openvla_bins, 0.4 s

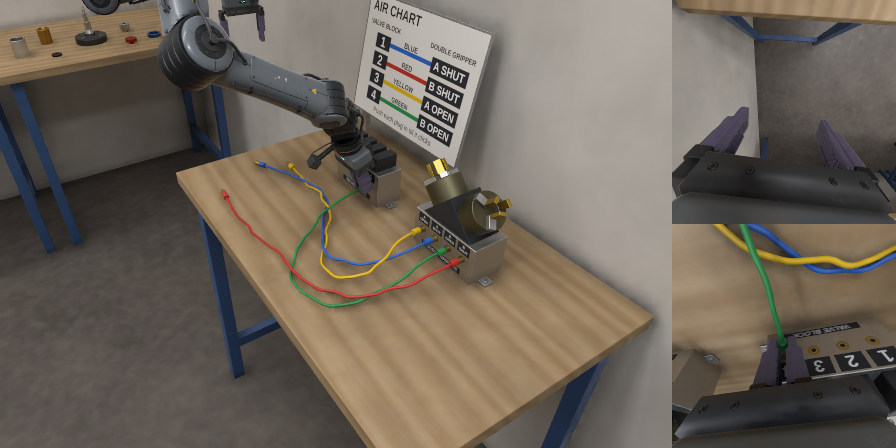R 66 -93 1258, 29 64 71, -52 -52 68, 13. L -266 -538 1527, 1 80 61, -91 26 -32, 94. Base. Camera 747, -1 -80 -61

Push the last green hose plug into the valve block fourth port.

128 128 128 128 128 128 88 128 128 128 128 128 128 255 128 128 128
